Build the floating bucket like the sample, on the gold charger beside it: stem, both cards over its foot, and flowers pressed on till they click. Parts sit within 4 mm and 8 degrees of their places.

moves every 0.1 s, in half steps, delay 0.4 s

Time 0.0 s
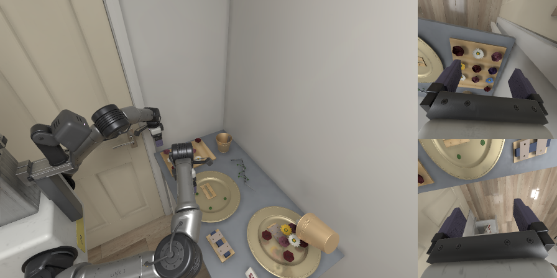C541 R476674376500600500548500412094e481642295 L422696470500600500452500588094e409611399

hold
R500498500 L500498500
R500492500e500492500 L500492500e500492500
R500482500e500482500 L500482500e500482500
R500472500e500472500 L500472500e500472500
R500466500e500466500 L500466500e500466500
R500458500e500460500 L500460500e500460500
R500452500e500454500 L500452500e499456497
R500448500e499452502 L500446500e498454496
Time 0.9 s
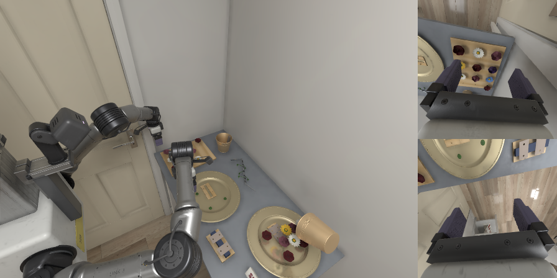C541 R476672376500600500548500412094e481640295 L422694470500600500452500588094e409609399

R500452500e500456500 L500452500e498456499
R500454500e500456500 L500456500e500458500
R500458500e500456500 L500458500e500458500
R502460501e500458500 L502460501e500458500
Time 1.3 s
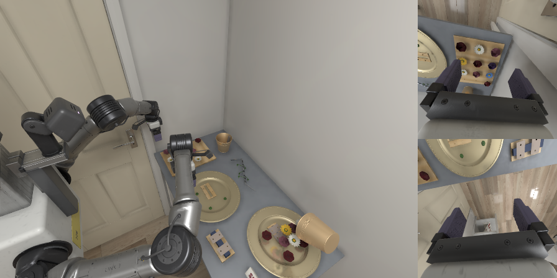C541 R476662376500600500548500412094e481632295 L422684470500600500452500588094e409601399

R500460500e500460500 L500460500e500458500
R500460500e500460500 L500460500e500458500
R500460500e500460500 L500460500e500458500
R500458500e500458500 L500458500e500458500
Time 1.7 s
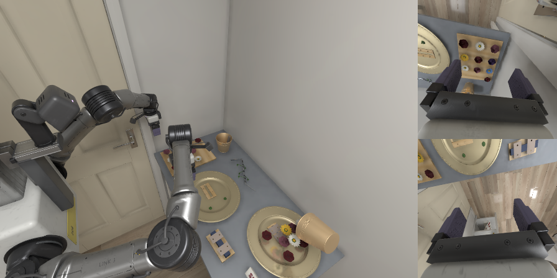C541 R476653376500600500548500412094e481623295 L422675470500600500452500588094e408592399

R500458500e500458500 L500458500e500458500
R500458500e500458500 L500458500e500458500
R500460500e500460500 L500460500e502460501
R500458500e500458500 L500458500e500458500
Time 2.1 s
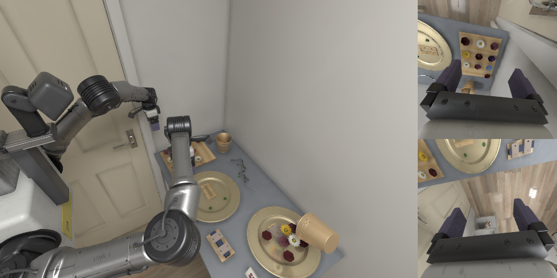C541 R476644376500600500548500412094e481614296 L422667470500600500452500588094e408583399

R500458500e500458500 L500458500e500458500
R500460500e500458500 L500460500e500458500
R500458500e500458500 L500458500e500458500
R500458500e500458500 L500458500e500458500
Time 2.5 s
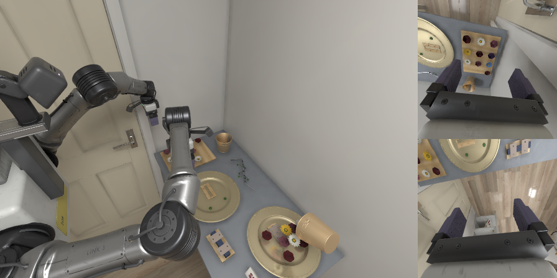C541 R476636376500600500548500412094e481605296 L422658470500600500452500588094e408574399

R500456500e500458500 L500456500e500458500
R500456500e500458500 L500456500e500458500
R500460500e500460500 L500460500e502460501
R500460500e500458500 L500458500e500458500
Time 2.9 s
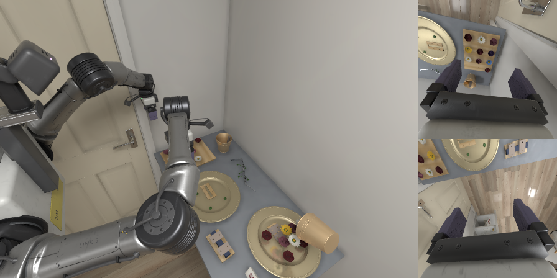C541 R476627376500600500548500412094e481597296 L422649470500600500452500588094e408566399

R500460500e500458500 L500460500e500458500
R500458500e500458500 L500460500e500458500
R500458500e500458500 L500460500e500458500
R500458500e500458500 L500458500e500458500
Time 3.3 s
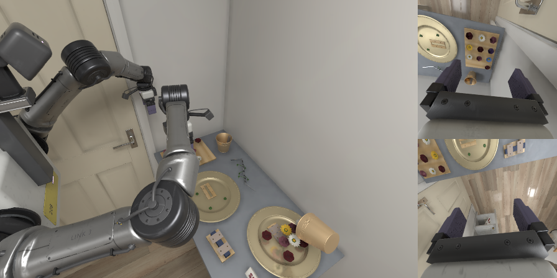C541 R476618376500600500548500412094e481588296 L422640470500600500452500588094e408557399

R500458500e500458500 L500458500e500458500
R500462500e501460498 L500460500e502460501
R500468500e501462498 L500468500e502462504
R501478498e501470498 L500478500e502468504
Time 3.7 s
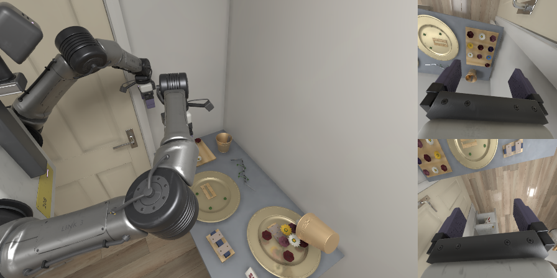C541 R476609376500600500548500412094e481579296 L422632470500600500452500588094e408548399

R500486500 L500486500e501480503
R500494500
hold
hold
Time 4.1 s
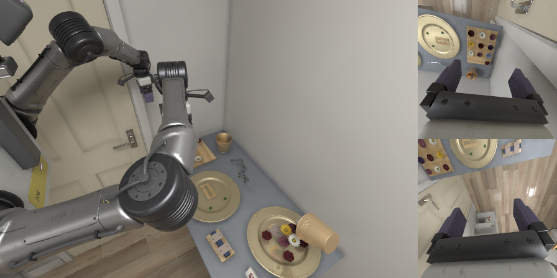C541 R476602376500600500548500412094e481571295 L422624470500600500452500588094e409540399

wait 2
L510496507503500499478
R500498500500500500460 L525494514507500500500
R500498500500500500460 L546490525513500499500
R500500500500500500460 L562488536517500497500
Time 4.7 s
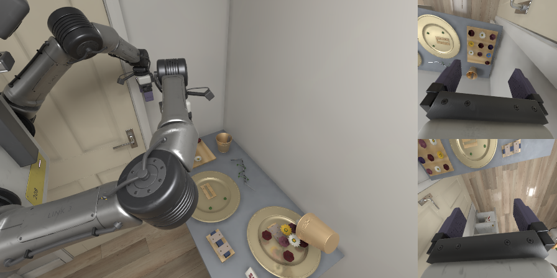C541 R476601376500600500548500412094e481568295 L422623470500600500452500588094e409537399

R500500500 L578484546521500497500e522532507
L586482551524500496500
R500498500500500500460 L588482552524500496500
R500500500500500500460 L589482553524500496500
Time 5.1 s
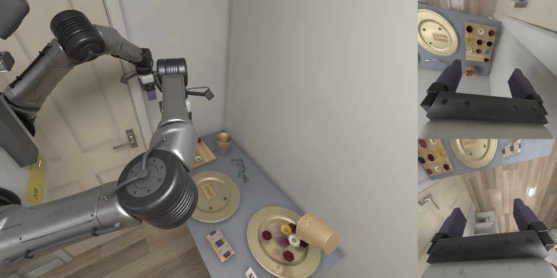C541 R476601376500600500548500412094e481568295 L427622472500600505452496588089e411539399

R500500500500500500467 L589482553525500498500
L590480552527500496500e519550529
L589480551525500495500e515550539
L588480552525500495500e513556546
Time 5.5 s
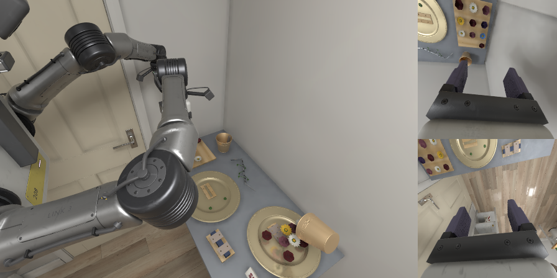C541 R476601376500600500548500412069e481568295 L444618483502598520452484586072e416547401

L582482551524500496500e508560553
L573484545521500497500
L554488535516500498500
L534494522511502498500
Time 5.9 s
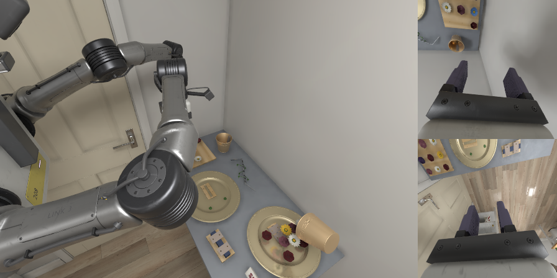C541 R476601376500600500548500412036e481568295 L463614493504593537452470582072e420558407

L515496510
hold
L502500501
hold
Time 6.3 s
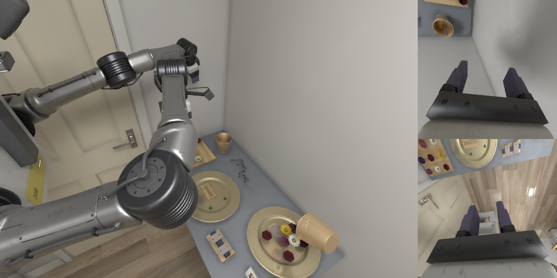C541 R476601376500600500548500412036e481568295 L478611502505587550451459577072e421571418

hold
hold
Le506510499
Le509520497
L500500500e509524494
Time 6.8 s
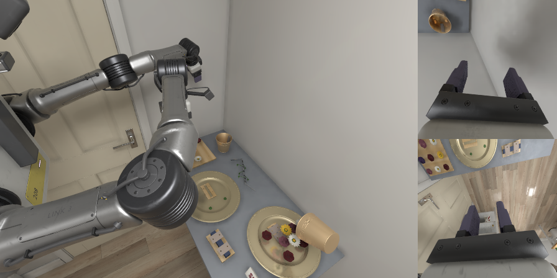C541 R476601376500600500548500412036e481568295 L480611503506585552451458576072e420572421

Le509528494
Le508530495
Le507530500
Le506528502
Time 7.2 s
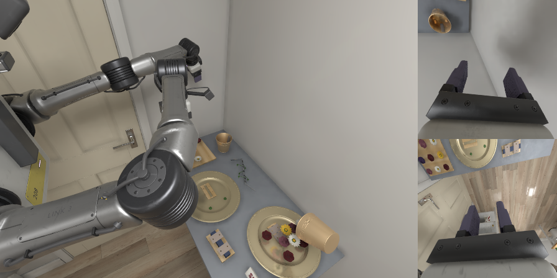C541 R476601376500600500548500412036e481568295 L480611503506586551451458576072e421574420

Le505528503
Le504528505
Le501532506
Le500532507
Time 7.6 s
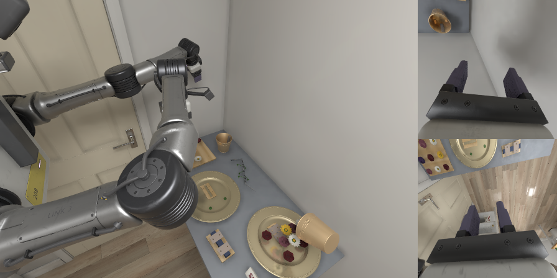C541 R476601376500600500548500412036e481568295 L480611504506586551451458576072e423580419

Le500530512
Le498524511
Le497526515
Le492524516
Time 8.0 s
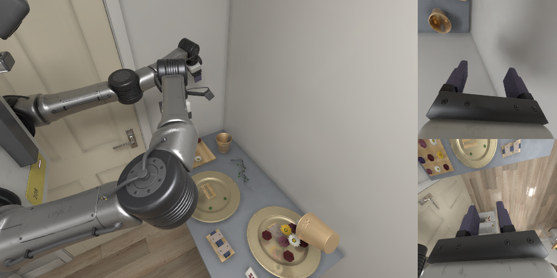C541 R476601376500600500548500412036e481569295 L480611503506585551451458576072e423586420

Le492524519
Le490524520
Le489526521
Le490526522
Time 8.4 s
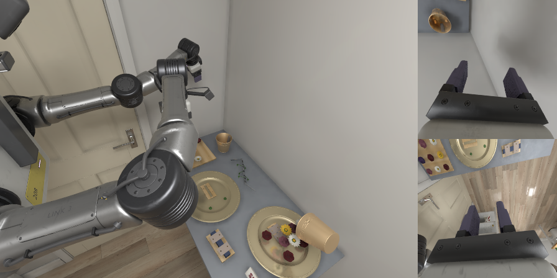C541 R476601376500600500548500412036e481568295 L480611503506585552451458576072e423592422

Le493526522
Le490528522
Le478550548
Re500502500 L500504500e464556570
Le464544567
Le464538562
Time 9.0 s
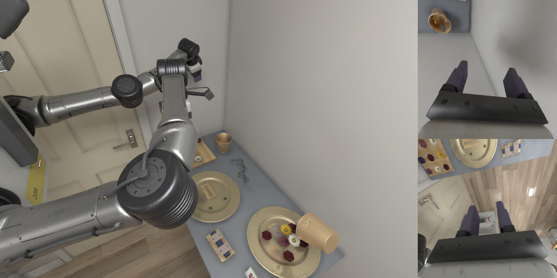C541 R476601376500600500548500412036e481568295 L480611503507586551451458576072e422593422

Le474522543
hold
hold
hold
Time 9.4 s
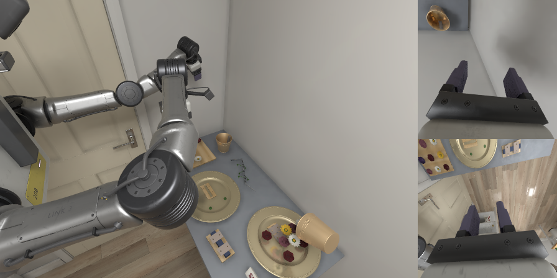C541 R476601376500600500548500412036e481569295 L480609504507585552450458576072e419599430

hold
L498502496504502501500
L495504490509506501500
L494512477516512505500e504570472
L489514469522516507500e507586457
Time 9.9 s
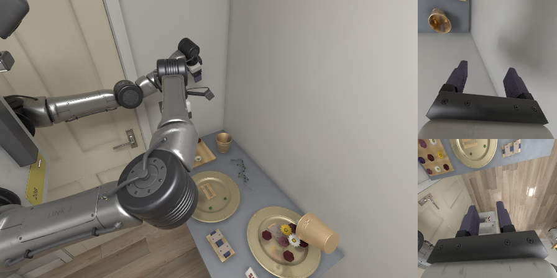C541 R476601376500600500548500412036e481568295 L480611503506585552451458576072e415602436

L487518461526520508500e506596444
L483518460529522507500e500596438
L482518457531522508500e488594445
L483518456532522509500
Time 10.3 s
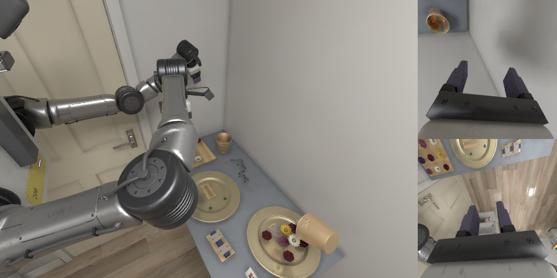C541 R476601376500600500548500412036e481569295 L479611501508582556455452576072e416610433

L485518457532524509500
L486518455531524508500
L486518455531522508500
L486520452531522508500
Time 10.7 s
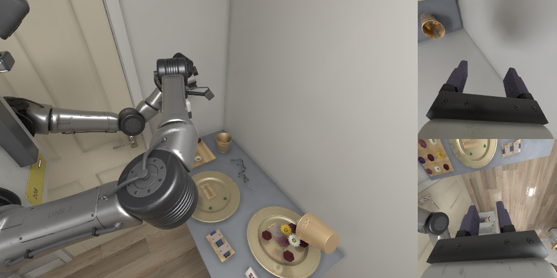C541 R476601376500600500548500412036e481568295 L476615493514570570470436570072e416630421

L485522450532524506500e447574482
L486524445531524504500e440572485
L488526437529526500500e437570480
L490528431528526497500e433568478
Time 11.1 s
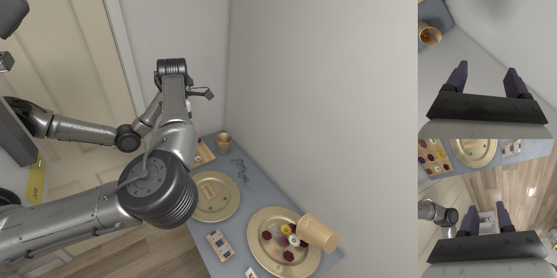C541 R476601376500600500548500412036e481569295 L473619484523554581485420558072e409647415

L488530430529526495500
L488528430529526495500
L488528427528528497500
L488530427528528497500e421546494
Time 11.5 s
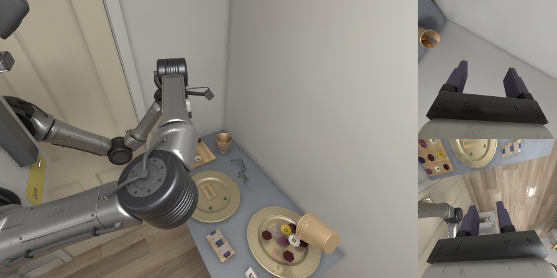C541 R476601376500600500548500412036e481568295 L470623472536536586496408540072e397662410

L488530427529526495500e419540500
L488530427529526495500
L488528427529526495500
L487530425529528495500
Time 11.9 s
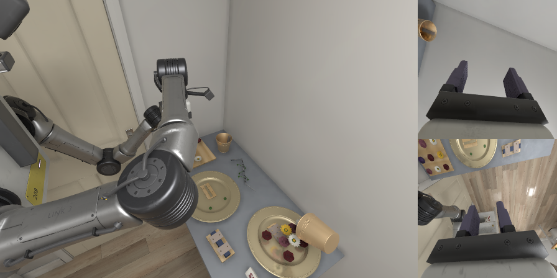C541 R476601376500600500548500412036e481569295 L467629457553517583499402520072e382675406

L487530425529528495500
L487530425529528495500e432514508
L487530425529526495500e439510510
L487530425529526495500e443508506
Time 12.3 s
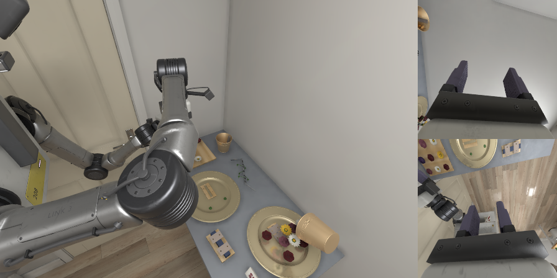C541 R476601376500600500548500412036e481569295 L465635441569499573498400500072e366682405

L485530424528526497500e447508501
L485532424530528498500
L484532423530528498500
L482534421530526498500
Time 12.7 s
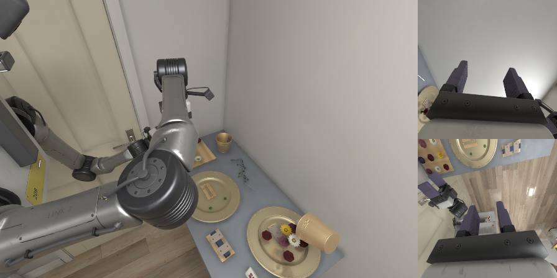C541 R476601376500600500548500412036e481569295 L462642425581482556493402479072e351685406

L477540418532524499500
L473544418532524502500
L469546415531524504500e467490536
L468548417531524504500e476488549
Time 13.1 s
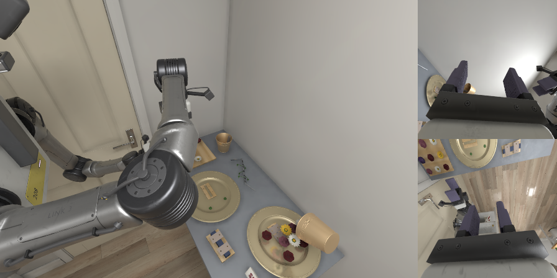C541 R476601376500600500548500412036e481569295 L459648409589471534486409461072e341687406

L466550416533522505500e480488542
L466550413532522506500
L466548413532522506500
L465550415533524505500
